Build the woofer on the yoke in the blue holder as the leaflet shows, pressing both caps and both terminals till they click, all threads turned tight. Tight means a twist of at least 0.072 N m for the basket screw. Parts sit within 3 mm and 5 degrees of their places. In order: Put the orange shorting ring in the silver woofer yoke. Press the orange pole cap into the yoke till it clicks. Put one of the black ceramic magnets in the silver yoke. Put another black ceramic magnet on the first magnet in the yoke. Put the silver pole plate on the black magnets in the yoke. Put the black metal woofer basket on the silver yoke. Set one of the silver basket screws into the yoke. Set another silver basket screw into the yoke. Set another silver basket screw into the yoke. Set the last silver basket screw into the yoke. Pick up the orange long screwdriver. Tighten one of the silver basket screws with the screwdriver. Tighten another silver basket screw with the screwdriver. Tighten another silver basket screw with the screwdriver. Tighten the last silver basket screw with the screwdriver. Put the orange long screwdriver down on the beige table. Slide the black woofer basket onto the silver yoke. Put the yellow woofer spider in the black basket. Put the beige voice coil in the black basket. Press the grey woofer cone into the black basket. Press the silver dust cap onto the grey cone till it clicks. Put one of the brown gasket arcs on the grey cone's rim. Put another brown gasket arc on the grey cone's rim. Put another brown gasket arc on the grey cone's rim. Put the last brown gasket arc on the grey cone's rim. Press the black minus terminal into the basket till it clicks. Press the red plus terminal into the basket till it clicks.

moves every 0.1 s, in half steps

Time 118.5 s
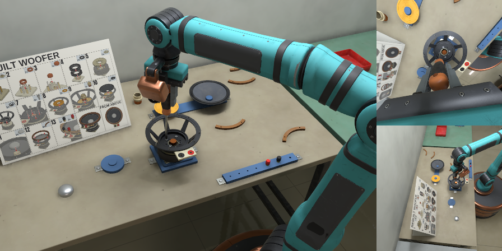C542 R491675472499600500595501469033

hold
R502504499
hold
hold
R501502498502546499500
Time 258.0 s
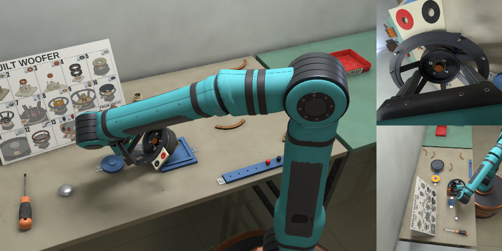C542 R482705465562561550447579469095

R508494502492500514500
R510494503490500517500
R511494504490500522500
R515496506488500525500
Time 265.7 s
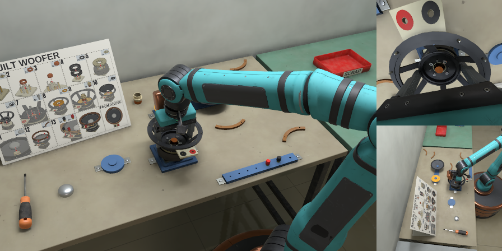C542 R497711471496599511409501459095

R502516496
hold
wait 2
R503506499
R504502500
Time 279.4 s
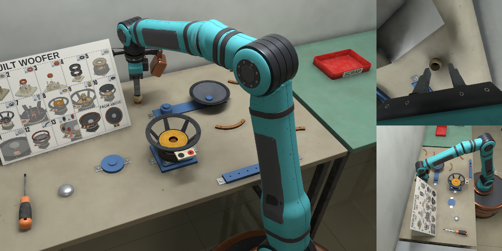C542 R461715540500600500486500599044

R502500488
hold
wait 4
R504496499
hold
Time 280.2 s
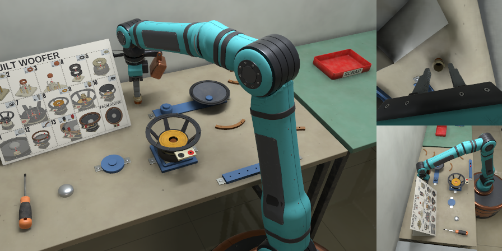C542 R461715539500600500486500599044

hold
hold
R502506498
R502516498
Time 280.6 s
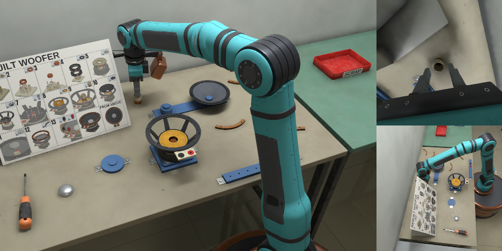C542 R461716539500600500486500599044

R503524496
R503524496
R503516496
R502504498500500500460
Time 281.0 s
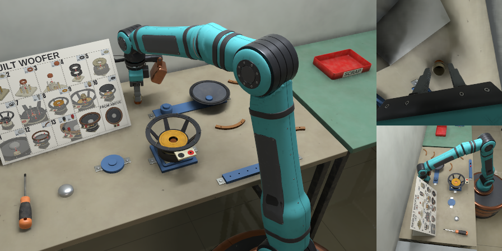C542 R461720539500600500486500599044

R502498498500500500460
R502496498500500500462
hold
R502496500
R510490503
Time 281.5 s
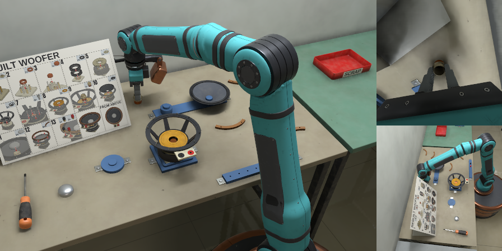C542 R461720539501600500486500599026

R521484507
R538484514
R550488519
R557492522
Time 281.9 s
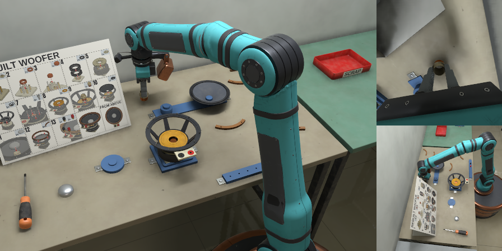C542 R468718542500600500486500599026

R560486521
R549454495
R535420465
R532408422
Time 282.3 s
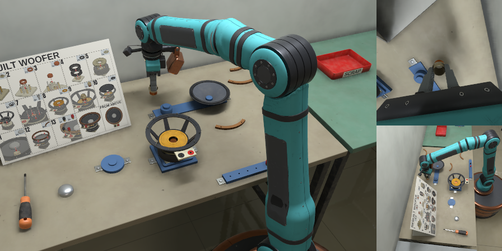C542 R476709539500600500486500599026

R534420392
R538436374
R540442366
R542446365
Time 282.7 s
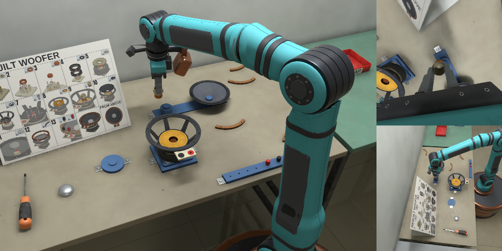C542 R483697516500600501486499599026

R542446365
R542448365
R540450364
R542462363
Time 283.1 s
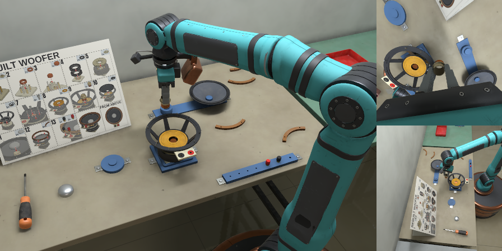C542 R490688491500600501486499599026

R542484365
R535530384
R526572415
R515584452
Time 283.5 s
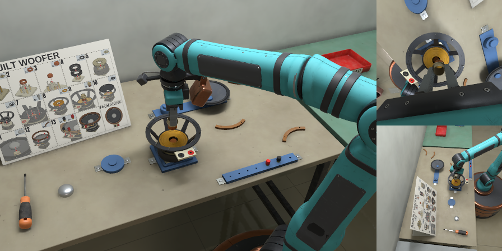C542 R496692473501600501486500599026

R507566479
R501534492
hold
hold
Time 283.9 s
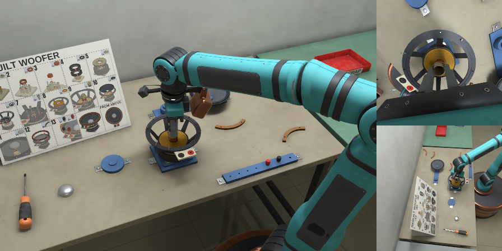C542 R496701471501600500486500599026

hold
R502500498
R502504500
R502508498
R502510498500502502500
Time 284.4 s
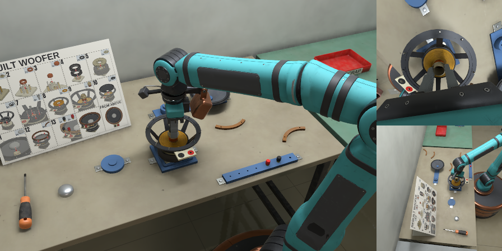C542 R496703471501600500486500599026

R502510498
R502510498
R502512498
R500512498
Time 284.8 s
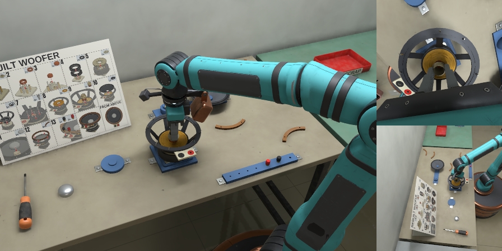C542 R497705471500600500487500599026

R500512498
R500510498
R502512498
R502510498
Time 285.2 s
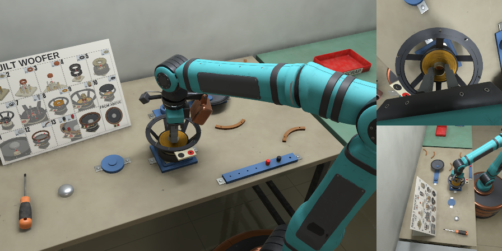C542 R497708471500600500487500599026

R502508500
hold
hold
R500498498
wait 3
R502498498500500500510
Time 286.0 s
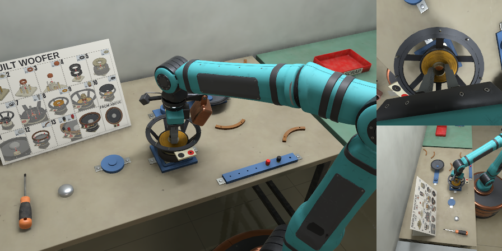C542 R497708471500600500487500599026

R502498498500500500508
hold
hold
R500494500
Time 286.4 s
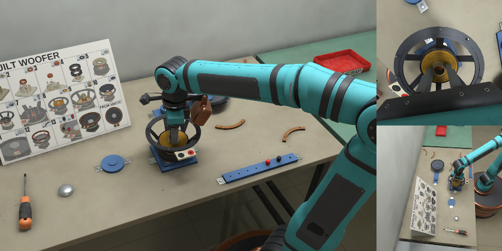C542 R497708471500600500487500599034

R500480500
R502460502502500500500
R507436507502498500500
R519424523504496501500
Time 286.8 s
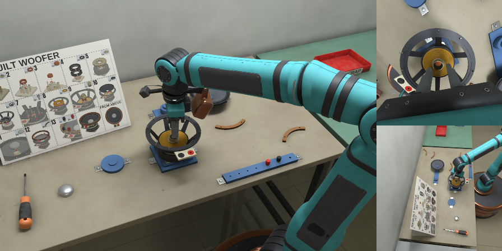C542 R497700472500600501486499599034

R542434558510492501500
R565456591516488502497
R579484610520484503500
R584504617522484504495
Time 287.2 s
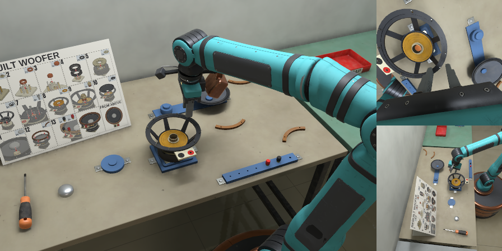C542 R509693488497600509478490597028

R585516620523484505500
R584522619523484506495
R584526618524484504500
R581532614522486504500
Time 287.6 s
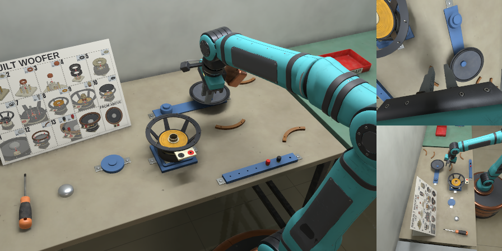C542 R524698510491597521468477592023

R574546608522486505500
R563556590518488504500
R543556557512492502500
R522546526
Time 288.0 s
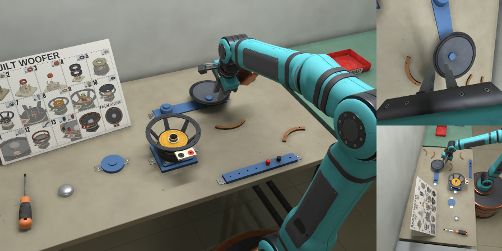C542 R534707525487595529463468587023

R508528508504500500500
R502510501
hold
hold
hold
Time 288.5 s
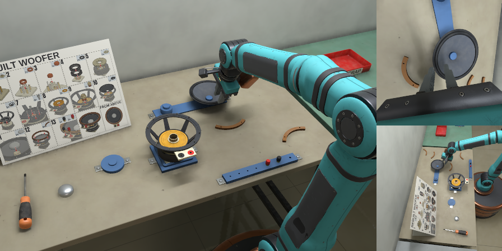C542 R534710526487594530463467587023

hold
R499500497
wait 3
R499508497
R499516497
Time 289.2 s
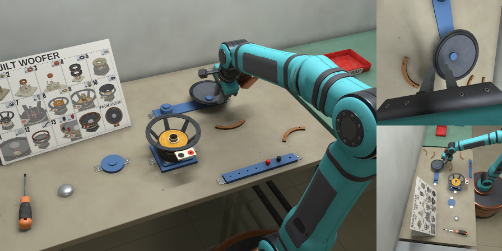C542 R534710526487594530463467587023

R499524497
R499522497
R501514498
R501506498
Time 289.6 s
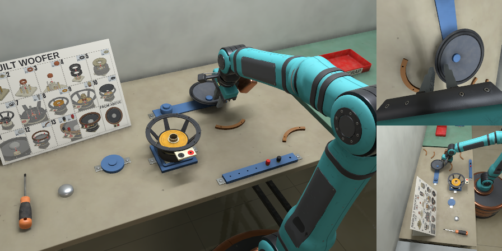C542 R534715526487594530463467587023

R501500498
hold
R501498498500500500477
hold
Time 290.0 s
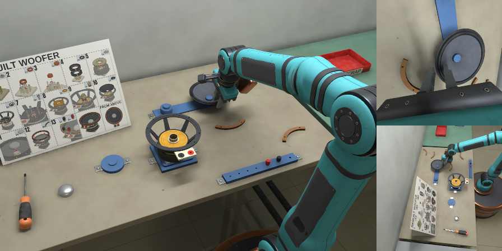C542 R534715525487594530463467587022

hold
hold
R501498498502500501500
R501492498511500505500
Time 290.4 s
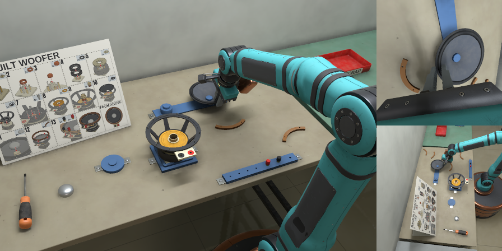C542 R534715525487594531463466587013

R501484498518500508500
R501474498517500507500
R501470498
R500478500
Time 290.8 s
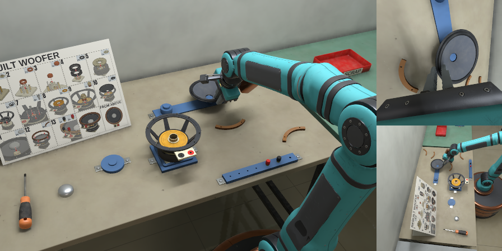C542 R534711525483590539465457583012

hold
R500494500
hold
hold
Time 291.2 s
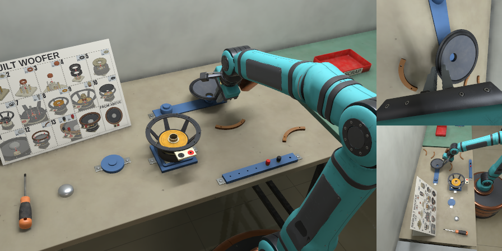C542 R534710526483590539465457583012

R500486494
R497472488
R485454463502500501500
R474442439
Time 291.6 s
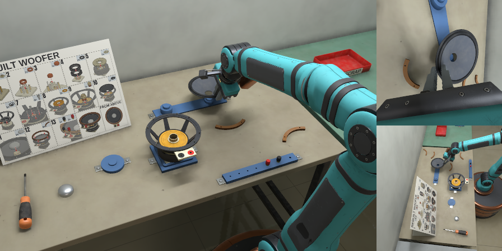C542 R533706523483590540465457583012

R461438407
R452440387501498503500
R446446375501498503500
R445450373
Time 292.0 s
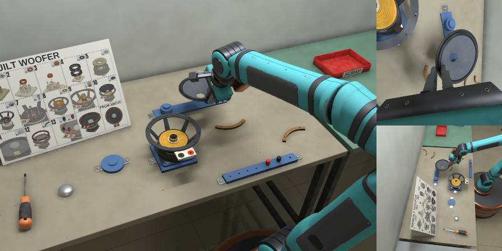C542 R523694501483589541465455582012

R447456375
R449458379499498502500
R450460383501498503500
R451462386
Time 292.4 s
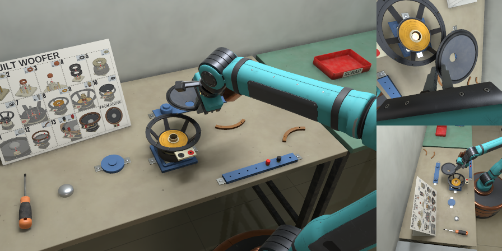C542 R514686479482589542465454582012

R451470390
R454486393
R455504398499500502500
R462534416
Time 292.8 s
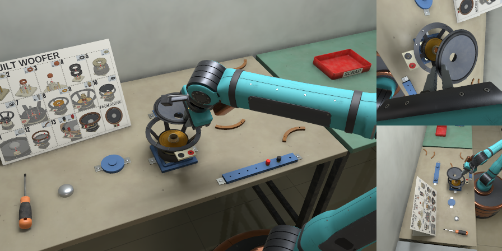C542 R506684460482588543466453581012

R473564441
R485572468497498501500
R493558486
R498532495
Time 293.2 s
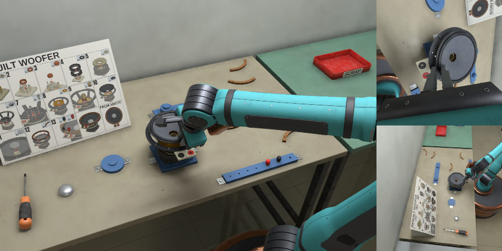C542 R503696455481589542465454582012

hold
hold
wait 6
R500502500502500501500
R499504502
